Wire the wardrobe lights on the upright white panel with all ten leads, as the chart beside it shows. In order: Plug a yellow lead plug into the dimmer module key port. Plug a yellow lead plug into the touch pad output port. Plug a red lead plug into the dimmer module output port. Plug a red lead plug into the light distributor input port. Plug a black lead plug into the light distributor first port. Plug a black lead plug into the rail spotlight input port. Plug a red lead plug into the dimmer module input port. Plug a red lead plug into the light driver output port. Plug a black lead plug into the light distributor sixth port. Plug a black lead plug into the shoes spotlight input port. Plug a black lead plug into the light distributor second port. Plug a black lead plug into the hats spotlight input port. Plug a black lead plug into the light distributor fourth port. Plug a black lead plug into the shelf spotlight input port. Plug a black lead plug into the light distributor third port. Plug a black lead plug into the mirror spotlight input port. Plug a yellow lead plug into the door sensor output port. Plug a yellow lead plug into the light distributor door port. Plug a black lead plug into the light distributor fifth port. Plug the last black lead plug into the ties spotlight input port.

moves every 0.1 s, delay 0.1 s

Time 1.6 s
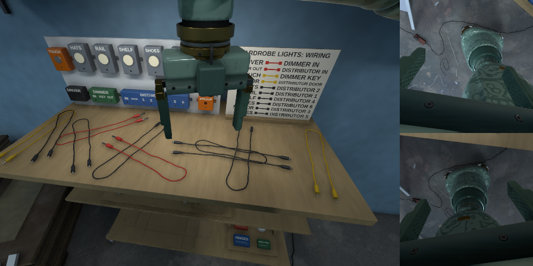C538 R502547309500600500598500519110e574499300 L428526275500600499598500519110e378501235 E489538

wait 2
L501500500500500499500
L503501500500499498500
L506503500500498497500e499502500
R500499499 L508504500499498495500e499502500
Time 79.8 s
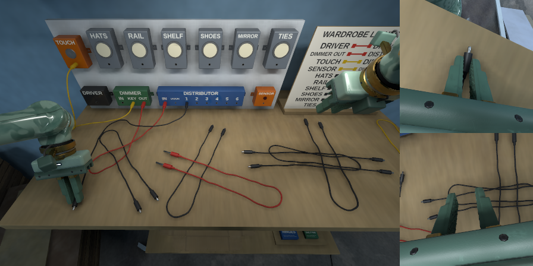C545 R579568335500587550600500500026e631524257 L419615298509587451402500482011e375543270 E500545

L505473508502496500500
L507469514506487501500
L510469520510479503500
L511470525513472506500
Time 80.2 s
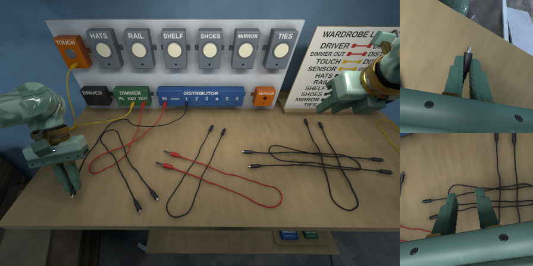C545 R579568335500587550600500500026e631524257 L422604303514590458405500469011e375539269 E500545

L512472527514469507500
L512474529512468508500
L512475529509468507500e505483506
L513476529505467504500e509483511
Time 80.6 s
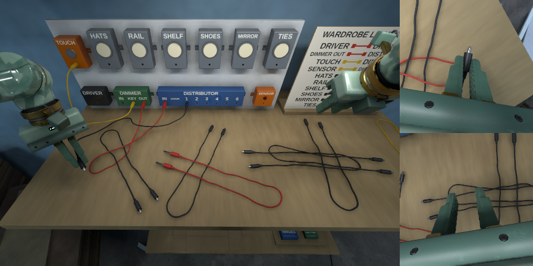C545 R579568335500587550600500500026e631523257 L427592315517597482428499431011e374533267 E500545

L513476529502467502500e511485513
L514476529501468500500e513485515
L514477529501468499500e513484513
L514477529500467497500
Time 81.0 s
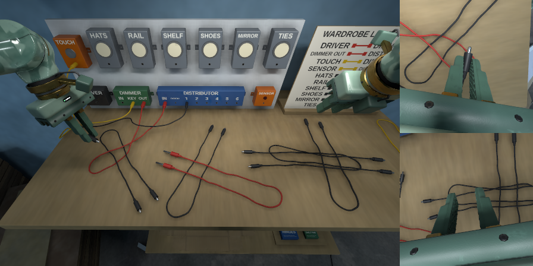C545 R579568335500587550600500500026e631523257 L432582327520598493468500405011e378526272 E500545

L515476529500467495500
L515477529501468492500
L515477531502468489500
L515477532504467488500
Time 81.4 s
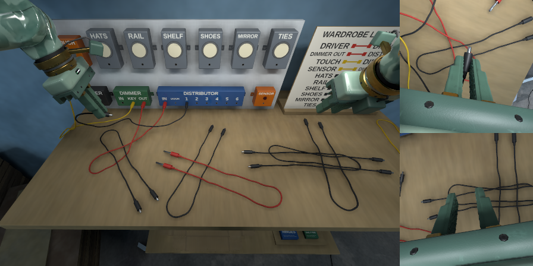C545 R579568335500587550600500500026e631524257 L439573340529596504515500401011e383521277 E500545

L514478533505467489500
L513479535507468489500e506491503
L511480536508468490500e507489503
L509482537506468494500e514487508
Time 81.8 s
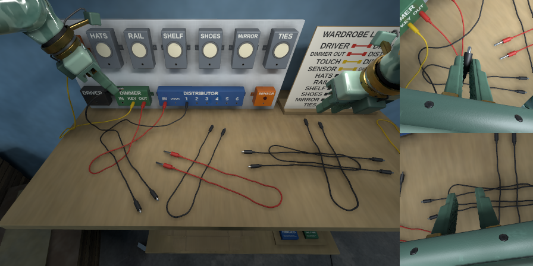C545 R579568335500587550600500500026e631523257 L445564355537589527559500420011e386518279 E500545

L507485537504467497500e522482512
L505489537502467499500
L503492537501467500500
L500496533501468501500
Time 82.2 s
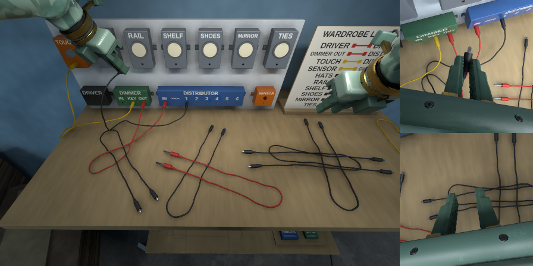C545 R579568335500587550600500500026e631523257 L447559371523587544590499456011e395511284 E500545

L498499527501469501500
L498500518501476501500
L498501511501484501500
L498501505501492501500
